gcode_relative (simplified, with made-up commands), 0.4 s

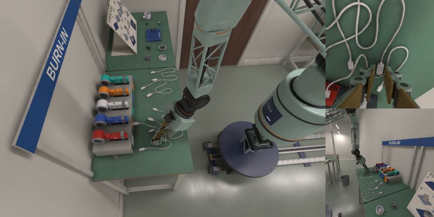R 764 92 34, 49 17 -85, -31 95 1, 22. Base. Camera 762 433 892, -4 -52 -85, -100 8 -1

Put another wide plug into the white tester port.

G91 G1 X-0.2 Y-0.1 Z-2.2
